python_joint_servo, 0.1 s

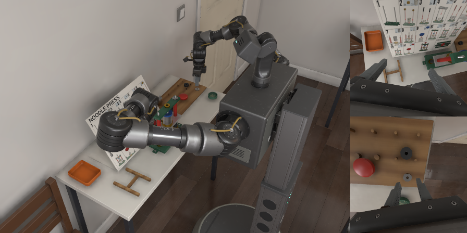R joints 95 46 -124 75 -61 11 -77, 561 -469 65, 0 0 -100, 29 -96 0, 40. L joints 115 46 -111 136 -64 -16 -25, 485 234 252, 45 -19 -87, -38 -92 0, 110. Torso joints 743. Base. Camera -260 1092 1322, 40 -64 -66, -85 -53 -1
right.servo_j([1.654, 0.806, -2.164, 1.306, -1.061, 0.189, -1.337])
right.gripper.move(0.040)
left.servo_j([2.011, 0.803, -1.936, 2.379, -1.114, -0.283, -0.435])
left.gripper.move(0.110)
torso.move(0.743)
base.move(0.000, 0.000, 0.000)

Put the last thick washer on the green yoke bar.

right.servo_j([1.639, 0.801, -2.163, 1.302, -1.050, 0.182, -1.332])
